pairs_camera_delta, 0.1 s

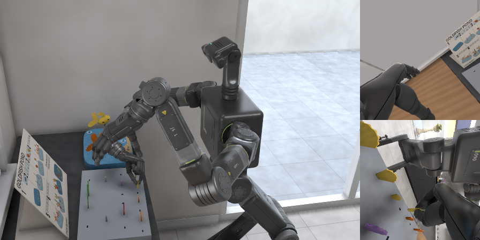R -179 260 1694, 17 94 -28, 98 -15 11, 0, tips 15 40 124, 17 53 125, 7 44 67, -10 40 59, -21 40 54. L -172 99 1124, -3 89 46, 98 -7 19, 96, tips 15 12 123, 21 -106 124, 4 -106 125, -13 -107 122, -28 -104 102. Base. Camera 1089, 3 -89 -46

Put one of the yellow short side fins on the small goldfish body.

R: position x=-4 y=-44 z=-11 rotation rx=+2.5 ry=+2.4 rz=+5.4 thumb thumb_x=+1 thumb_y=+10 thumb_z=-4 index index_x=+1 index_y=-10 index_z=-4 middle middle_x=+0 middle_y=+0 middle_z=-2 ring ring_x=+0 ring_y=+1 ring_z=-2 little little_x=+0 little_y=+1 little_z=-2 | L: position x=+0 y=+0 z=+0 rotation rx=-0.1 ry=+0.0 rz=+0.0 | base forward=+0 left=+0 turn_left=+0.0
